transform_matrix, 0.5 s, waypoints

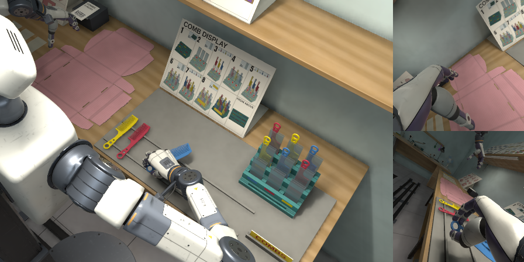R 337 -116 99, 5 48 -88, 22 85 47, 18, tips 16 28 124, 24 61 126, 6 61 125, -10 42 56, -22 42 51. L 468 391 294, 0 0 -100, -100 0 0, 96, tips 15 12 123, 21 -106 124, 4 -106 125, -13 -107 122, -28 -104 102. Camera -146 -618 1272, 48 33 -81, 61 -79 4
right matrix: -0.974 0.222 0.051 0.337 0.219 0.852 0.476 -0.116 0.062 0.474 -0.878 0.099; gripper: 0.018; thumb: 0.016 0.028 0.124; index: 0.024 0.061 0.126; middle: 0.006 0.061 0.125; ring: -0.010 0.042 0.056; little: -0.022 0.042 0.051
left matrix: 0.000 -1.000 0.000 0.468 -1.000 0.000 -0.001 0.391 0.001 0.000 -1.000 0.294; gripper: 0.096; thumb: 0.015 0.012 0.123; index: 0.021 -0.106 0.124; middle: 0.004 -0.106 0.125; ring: -0.013 -0.107 0.122; little: -0.028 -0.104 0.102

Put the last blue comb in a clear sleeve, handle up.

right matrix: -0.875 0.416 0.247 0.355 0.437 0.458 0.774 -0.178 0.209 0.786 -0.582 0.171; gripper: 0.003; thumb: 0.017 0.044 0.119; index: 0.023 0.053 0.123; middle: 0.005 0.054 0.122; ring: -0.010 0.044 0.055; little: -0.021 0.041 0.052
left matrix: 0.001 -1.000 0.000 0.468 -1.000 -0.001 0.000 0.391 0.000 0.000 -1.000 0.294
